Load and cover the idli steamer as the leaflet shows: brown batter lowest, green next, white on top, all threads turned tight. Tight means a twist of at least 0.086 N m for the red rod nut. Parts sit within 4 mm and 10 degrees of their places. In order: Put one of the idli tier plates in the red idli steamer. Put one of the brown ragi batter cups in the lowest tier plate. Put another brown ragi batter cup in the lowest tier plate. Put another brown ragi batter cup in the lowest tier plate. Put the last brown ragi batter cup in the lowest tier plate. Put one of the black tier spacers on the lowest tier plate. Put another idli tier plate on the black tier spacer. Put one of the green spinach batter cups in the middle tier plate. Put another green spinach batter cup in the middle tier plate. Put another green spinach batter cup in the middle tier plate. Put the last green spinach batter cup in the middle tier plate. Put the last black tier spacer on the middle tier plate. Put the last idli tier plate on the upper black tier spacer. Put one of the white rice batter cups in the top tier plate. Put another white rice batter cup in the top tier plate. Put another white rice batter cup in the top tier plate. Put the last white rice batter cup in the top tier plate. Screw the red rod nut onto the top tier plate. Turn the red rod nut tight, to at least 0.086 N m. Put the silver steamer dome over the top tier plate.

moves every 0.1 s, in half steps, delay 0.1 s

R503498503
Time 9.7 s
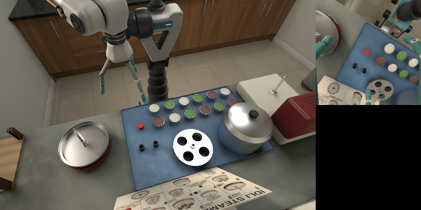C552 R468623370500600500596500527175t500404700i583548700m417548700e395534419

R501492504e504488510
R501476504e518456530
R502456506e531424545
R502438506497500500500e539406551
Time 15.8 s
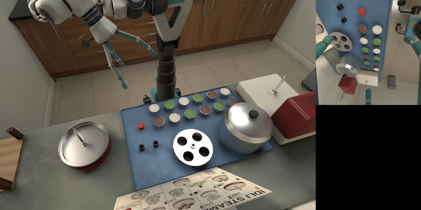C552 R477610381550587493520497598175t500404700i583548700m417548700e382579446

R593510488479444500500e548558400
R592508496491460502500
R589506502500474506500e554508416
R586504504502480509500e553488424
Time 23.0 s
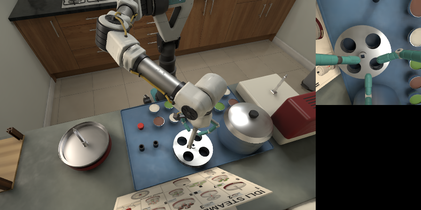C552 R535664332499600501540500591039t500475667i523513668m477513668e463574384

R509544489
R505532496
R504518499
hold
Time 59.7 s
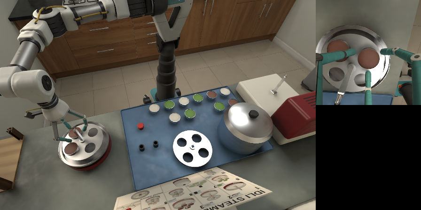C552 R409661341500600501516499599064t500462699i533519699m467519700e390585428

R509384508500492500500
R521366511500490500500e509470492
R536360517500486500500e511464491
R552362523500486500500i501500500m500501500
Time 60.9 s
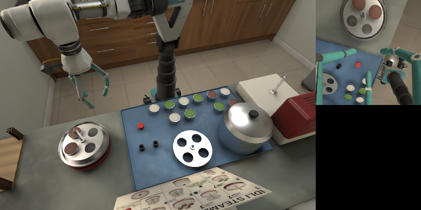C552 R442621354499600499494501600064t500462699i533519699m467519700e393575424

R638532560502488499500
R636536559502488499500
R636540559502488499500
R635540557502490499500e541478459
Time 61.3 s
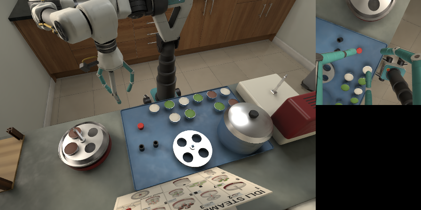C552 R464626363499600499488500599064t500462699i533519699m467519700e397572420

R636542559500490497500
R634542558500490497500
R635540560500488497500
R634540558502488499500
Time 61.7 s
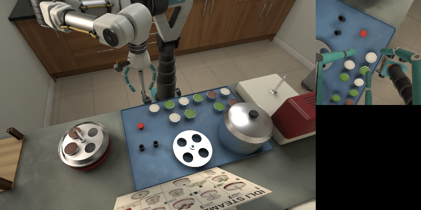C552 R485633371499600500482500598064t500462699i533519699m467519700e406567412

R635540557502488499500e582478442
R636542559502490499500e590476442
R635542560500490497500
R635542560500488497500
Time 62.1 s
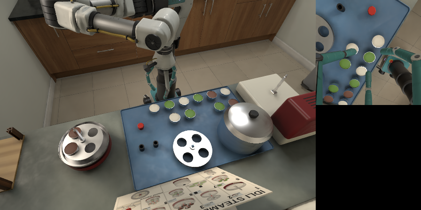C552 R507639380499600500476500597064t500462699i533519699m467519700e419563402

R634542558499488498500
R635542557499488498500
R635544557499490498500e626498456
R635544557500490497500e630502463
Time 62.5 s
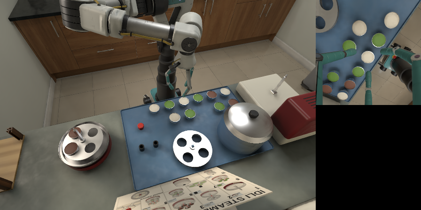C552 R528646388499600500470500595064t500462699i533519699m467519700e438561393

R634544558502490499500e632506469
R632546560502488499500e636512476
R632548557500488497500
R629552557499488498500
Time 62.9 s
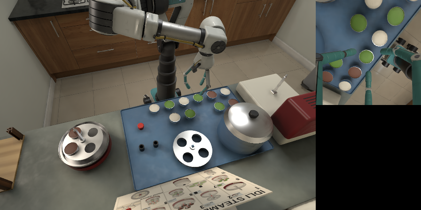C552 R549654397499600500464499593064t500462699i533519699m467519700e461561387

R620554552499488498500
R602554546499490498500
R576548535500492497500
R549540523500494497500
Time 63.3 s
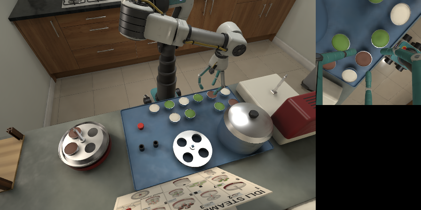C552 R567663404499600500459500591064t500462699i533519699m467519700e483565386

R527524513
R512512508
hold
hold
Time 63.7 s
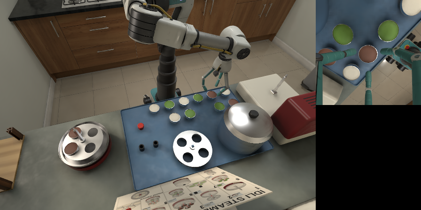C552 R572667406500600500457500590064t500462699i533519699m467519700e489568386

hold
R501508502
R501520502
R501538502
R503548503i499500500m501499500
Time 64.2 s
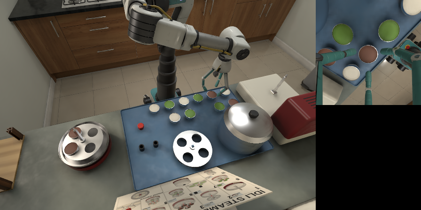C552 R572668406500600500457500590064t500462699i533519699m467519700e489569386

R501548504t500505499i494497499m506496499
R501538504t500501500i499499500m501499500
R500524503t500504500i495497500m505497499
Rt500498501i502501501m498501501
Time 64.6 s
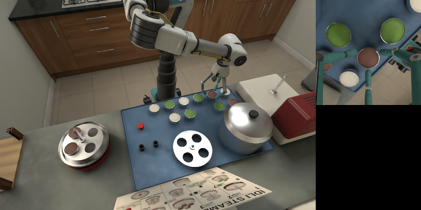C552 R572675406500600500457500590057t500465699i530517699m470517699e491573385

Rm498501500
Rt500502500i498499500m502499500
Rt500505500i495498500m505497500
Rt500505500m504498500
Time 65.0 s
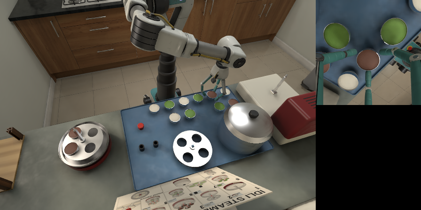C552 R572677406500600500457500590059t500464700i531518700m469518699e491574385

Rt500505500i496497500m501500500
Rt500501500i498499500m502499500
Rt500505499i493496498m508495498
Rt500508498i489493497m513492497
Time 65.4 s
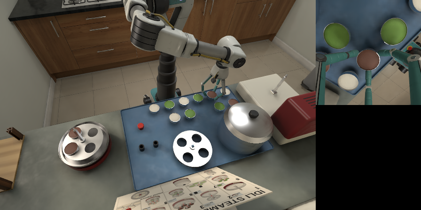C552 R572677406500600500457500590050t500468700i527516700m473516700e491574385

Rm512493497
Rt500508498m511494497
Ri489494497m510494497
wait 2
R503484503
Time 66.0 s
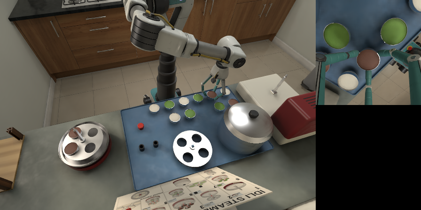C552 R572677406500600500457500590048t500469699i526515699m474515699e491574385

R500468503
R490442498
R475424493e463452503
R446418478498502501500e431450500
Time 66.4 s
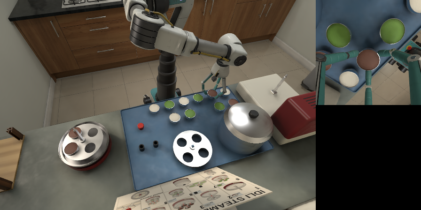C552 R572673406500600500457500590048t500469699i526515699m474515699e490572385

R416420465e398454499
R391434455e377470499
R377448448501502502500e358482502
R370460446e353490509
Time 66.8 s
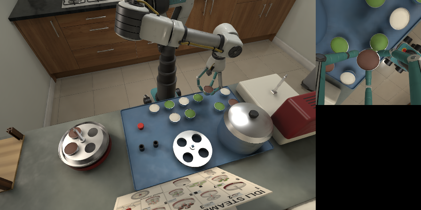C552 R561661401500600499458501591048t500469699i526515699m474515699e476565385

R366470444501504502500e354500516
R366476444e354502524
R365482443
R366486444
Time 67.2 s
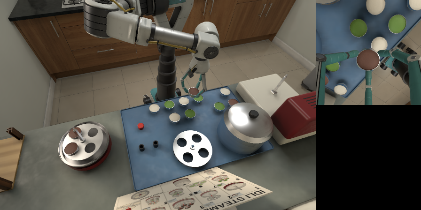C552 R540656392500600500459500591048t500469699i526515699m474515699e453563388

R366488444498502501500
R365490443
R365490443e377522557
R365490443500502503500
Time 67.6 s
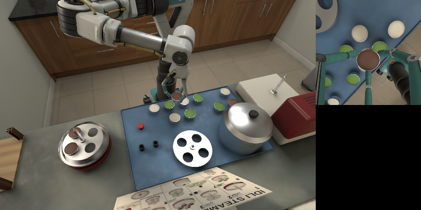C552 R518654382501600500460501592048t500469699i526515699m474515699e431566394

R366490444
R365490443501504502500
R365490443
R365490443
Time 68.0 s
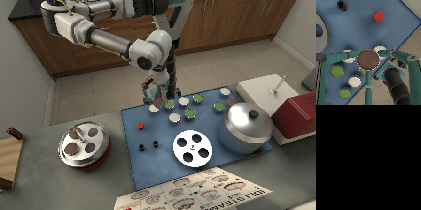C552 R497653373500600500461500592048t500469699i526515699m474515699e414570404

R365490443498502501500e428528563
R365490443498502501500e436524561
R363490444
R363492444498502501500i489495497m510493497
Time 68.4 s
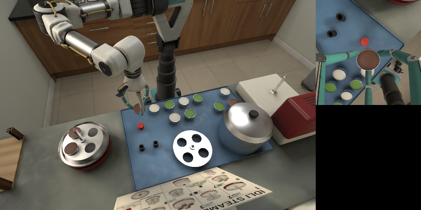C552 R475652363501600500462500593048t500469699i526515699m474515699e402575414

R365494443
R365496443500502503500
R366498444500502503500
R368502446
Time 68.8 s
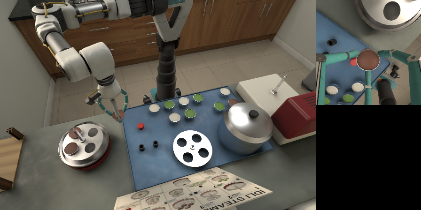C552 R453651354501600500463500593048t500469699i525516699m473515699e395579421

R373508449498504501500
R392520456
R419530468
R452540481i491493497
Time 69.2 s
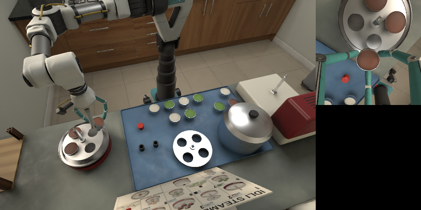C552 R433653345501600500464500593048t500469699i525516699m473515699e392582425

R476546491
R492546499e503504500
R498540501e504502499
R501526504e503500497
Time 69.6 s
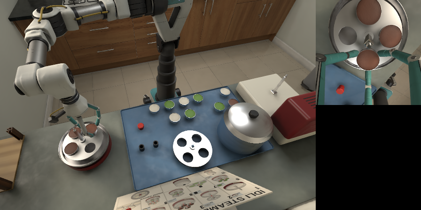C552 R427660342500600500465500594048t500469699i526515699m473515699e392584425

R503512503
hold
hold
hold
